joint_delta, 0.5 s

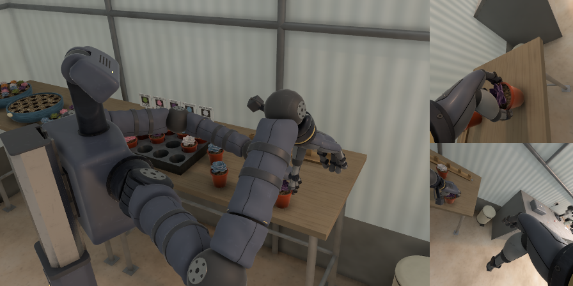R joints 63 100 -19 113 101 -92 20, 364 -451 389, 0 0 -100, 100 0 0, 96, tips 15 -12 123, 21 106 124, 4 106 125, -13 107 122, -28 104 102. L joints 80 -6 -94 69 44 -68 47, 595 -147 62, 15 23 -96, -84 54 0, 62, tips 15 -7 124, 24 -83 125, 7 -85 125, -10 -40 60, -20 -39 54. Torso joints 649. Base. Camera -200 -906 875, 50 72 -49, 80 -59 -6

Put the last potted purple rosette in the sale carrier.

R501501499501501501500500t500500500 L514503513510511484493485t500488499i499507500m500506499r500499497l500499497 B500500500
